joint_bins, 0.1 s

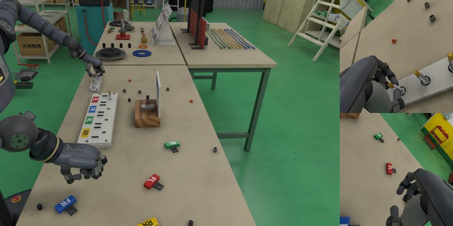R joints 50 109 -63 126 -92 33 -172, 401 -419 126, 6 1 -100, 96 26 6, 14, tips 17 27 107, 18 67 108, 6 44 74, -10 40 67, -21 39 60. L joints 31 101 -63 118 49 -23 49, 420 460 24, 6 0 -100, -100 1 -6, 0, tips 18 -34 107, 19 -55 109, 7 -43 75, -10 -40 66, -21 -39 60. Torso joints 654. Base. Camera 475 -925 621, 22 82 -52, 97 -24 3

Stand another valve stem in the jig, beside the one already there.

128 128 128 128 128 128 128 36 128 128 128 128 128 128 128 128 128 128 128 128 128 128 128 128 128 128 128 128 128 128 0 128 127 126 129 130 127 128 128 127 128 128 127 128 128 126 128 128 128 128
